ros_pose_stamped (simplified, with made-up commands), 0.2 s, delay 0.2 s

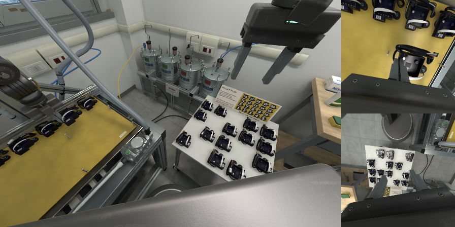R 330 -239 1309, 0 0 -100, 42 91 0, 62. L 541 471 1008, 6 5 -100, 72 -69 1, 2. Base. Head -9 51. Camera 125 -12 1463, 62 -10 -78, -17 -99 0
right_pose: {position: {x: 0.3296, y: -0.2388, z: 1.3088}, orientation: {x: -0.215, y: -0.977, z: 0.001, w: 0.001}}
right_gripper: {position: 0.0616}
left_pose: {position: {x: 0.5412, y: 0.4708, z: 1.0079}, orientation: {x: -0.919, y: -0.393, z: -0.036, w: 0.012}}
left_gripper: {position: 0.0021}
base: {forward: 0.0000, left: 0.0000, turn_left: 0.000}
head: {pan: -0.166, tilt: 0.895}

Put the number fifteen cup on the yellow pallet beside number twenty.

right_pose: {position: {x: 0.3295, y: -0.2397, z: 1.3088}, orientation: {x: -0.215, y: -0.977, z: 0.001, w: 0.001}}
left_pose: {position: {x: 0.6118, y: 0.4499, z: 0.9343}, orientation: {x: -0.922, y: -0.385, z: -0.042, w: 0.015}}
left_gripper: {position: 0.0000}
head: {pan: -0.168, tilt: 0.894}
